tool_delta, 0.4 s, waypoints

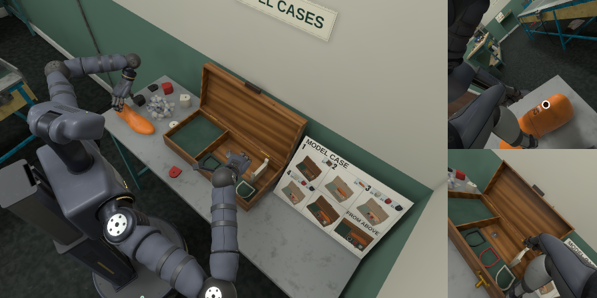R 42 911 553, 7 98 16, 38 -17 91, 96, tips 15 -12 123, 21 106 124, 4 106 125, -13 107 122, -28 104 102. L -491 1006 1011, 0 100 0, 64 0 77, 84, tips 15 3 124, 21 -96 126, 4 -96 125, -12 -97 122, -28 -98 106. Base. Camera 1122, 0 81 59, 100 0 0

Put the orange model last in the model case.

R500500500t500500500i500500500r500500500 L500501522500500501491t500495500i500504500m500505500r500505500l501502501 B500500500
